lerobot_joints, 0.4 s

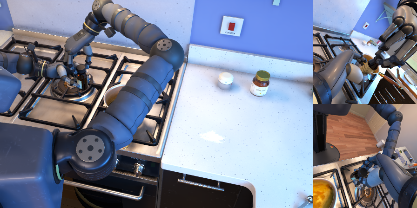R joints -67 140 72 80 144 -81 -77, 520 -155 235, 0 1 -100, -37 93 1, 27, tips 13 25 124, 24 69 125, 6 65 125, -10 43 56, -22 42 51. L joints 98 6 -132 65 -139 -50 -42, 525 -153 167, -69 -67 -25, -70 72 0, 30, tips 16 -22 124, 24 -67 126, 6 -68 125, -10 -43 56, -22 -42 51. Torso joints 736. Camera -414 -303 952, 71 -10 -69, -9 -99 4
{"right_j1.pos": -67.4, "right_j2.pos": 140.1, "right_j3.pos": 72.2, "right_j4.pos": 80.4, "right_j5.pos": 143.6, "right_j6.pos": -80.7, "right_j7.pos": -77.1, "right_grip.pos": 28, "right_thumb_x.pos": 13.5, "right_thumb_y.pos": 25.2, "right_thumb_z.pos": 124.4, "right_index_x.pos": 24.5, "right_index_y.pos": 68.8, "right_index_z.pos": 125.2, "right_middle_x.pos": 6.3, "right_middle_y.pos": 64.9, "right_middle_z.pos": 124.9, "right_ring_x.pos": -10.0, "right_ring_y.pos": 42.5, "right_ring_z.pos": 55.9, "right_little_x.pos": -22.0, "right_little_y.pos": 41.7, "right_little_z.pos": 51.0, "left_j1.pos": 98.2, "left_j2.pos": 5.6, "left_j3.pos": -132.2, "left_j4.pos": 65.2, "left_j5.pos": -139.0, "left_j6.pos": -50.2, "left_j7.pos": -41.7, "left_grip.pos": 31, "left_thumb_x.pos": 15.8, "left_thumb_y.pos": -22.4, "left_thumb_z.pos": 124.3, "left_index_x.pos": 23.8, "left_index_y.pos": -67.2, "left_index_z.pos": 125.7, "left_middle_x.pos": 6.5, "left_middle_y.pos": -67.8, "left_middle_z.pos": 125.2, "left_ring_x.pos": -10.1, "left_ring_y.pos": -42.8, "left_ring_z.pos": 55.9, "left_little_x.pos": -22.0, "left_little_y.pos": -42.0, "left_little_z.pos": 50.7, "t1.pos": 736.0}

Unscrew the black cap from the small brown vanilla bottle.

{"right_j1.pos": -67.3, "right_j2.pos": 140.0, "right_j3.pos": 72.2, "right_j4.pos": 80.6, "right_j5.pos": 143.6, "right_j6.pos": -80.5, "right_j7.pos": -76.9, "right_grip.pos": 46, "right_thumb_x.pos": 15.3, "right_thumb_y.pos": 16.2, "right_thumb_z.pos": 124.5, "right_index_x.pos": 23.6, "right_index_y.pos": 75.0, "right_index_z.pos": 125.3, "right_middle_x.pos": 6.2, "right_middle_y.pos": 77.3, "right_middle_z.pos": 125.0, "right_ring_x.pos": -9.9, "right_ring_y.pos": 42.1, "right_ring_z.pos": 61.3, "right_little_x.pos": -22.0, "right_little_y.pos": 40.7, "right_little_z.pos": 54.0, "left_j1.pos": 98.2, "left_j2.pos": 5.7, "left_j3.pos": -132.2, "left_j4.pos": 65.2, "left_j5.pos": -139.0, "left_j6.pos": -50.3, "left_j7.pos": -41.4, "left_grip.pos": 15, "left_thumb_x.pos": 19.8, "left_thumb_y.pos": -45.4, "left_thumb_z.pos": 118.3, "left_index_x.pos": 21.7, "left_index_y.pos": -56.0, "left_index_z.pos": 122.4, "left_middle_x.pos": 6.4, "left_middle_y.pos": -57.6, "left_middle_z.pos": 121.5, "left_ring_x.pos": -10.2, "left_ring_y.pos": -43.1, "left_ring_z.pos": 55.7, "left_little_x.pos": -21.6, "left_little_y.pos": -42.0, "left_little_z.pos": 50.7, "t1.pos": 736.1}
